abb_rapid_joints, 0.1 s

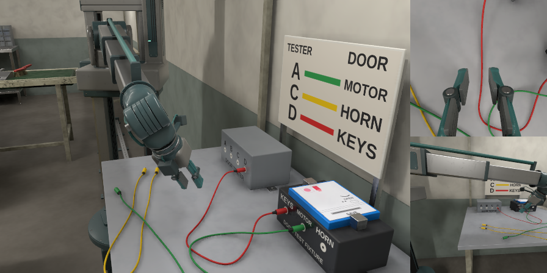R joints -21 84 228 230 28 -101 34, 806 399 102, -43 33 -84, 27 94 23, 28. Torso joints 704. Base. Camera 1536 464 487, -94 -4 -35, -4 100 0
MoveAbsJ [-20.8,83.8,228.4,229.8,27.9,-100.9,34.3], vmax, fine, tool0;
g_MoveTo 28.1;
Set_torso [703.7];
Set_base [0.0,0.0,0.0];

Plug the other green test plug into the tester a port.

MoveAbsJ [-20.2,83.5,223.5,224.9,20.7,-107.3,23.5], vmax, fine, tool0;
